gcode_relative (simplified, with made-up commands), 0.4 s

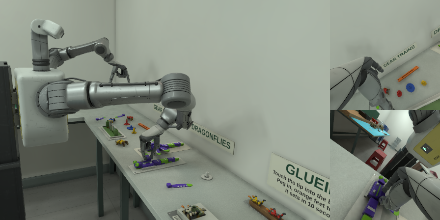R 450 -194 43, -6 2 -100, -99 10 7, 4, tips 16 37 133, 17 64 135, 7 48 68, -11 46 60. L 536 365 305, 0 0 -100, -100 0 0, 73, tips 9 10 133, 16 -112 134, 6 -47 80, -11 -44 72. Base. Camera -75 -1167 545, 51 82 -25, 85 -52 4

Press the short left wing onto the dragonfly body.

T1 G91 G1 X0.8 Y0.0 Z-5.8 A0.0 B0.0 C0.0 S0.0
T2 G91 G1 X0.0 Y0.0 Z0.0 A0.0 B0.0 C0.0 S73.6
